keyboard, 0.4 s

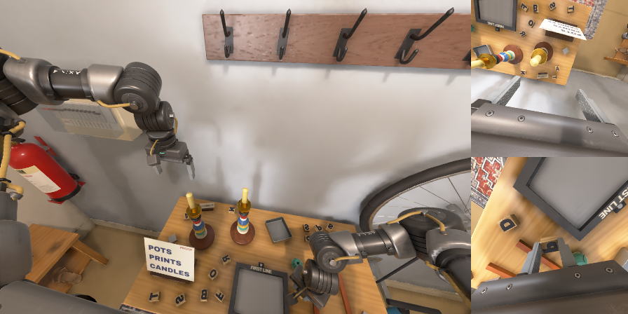R 241 762 123, 0 100 0, -66 0 75, 33. L -203 395 375, 0 100 0, -98 0 19, 110. Base. Camera 822, 0 65 76, 100 0 0

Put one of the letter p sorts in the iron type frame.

R> a43 r13 w22 e32 x33
